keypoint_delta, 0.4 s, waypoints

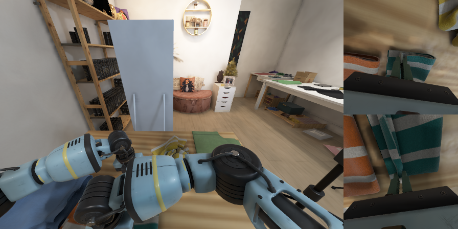R -152 495 136, 5 100 0, 100 -5 1, 9. L -160 496 324, 16 99 0, 99 -16 -2, 5. Base. Head 0 29. Camera 816, 0 48 88, 100 0 0

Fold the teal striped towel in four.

R496504500477500499513500500 L510503500490505501450500501
